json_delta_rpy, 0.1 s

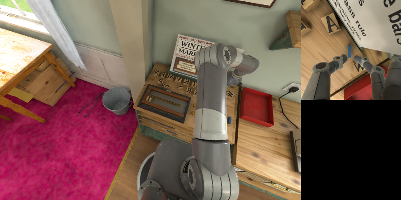R 716 -135 85, 14 0 -99, 77 -62 11, 19, tips 0 -22 176, 30 123 159, 0 20 178, -30 125 157. Base. Camera 3 180 877, 46 17 -87, 35 -94 0

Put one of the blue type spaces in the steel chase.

{"arm": {"position": {"x": 0.0, "y": 0.1, "z": -9.9}}}
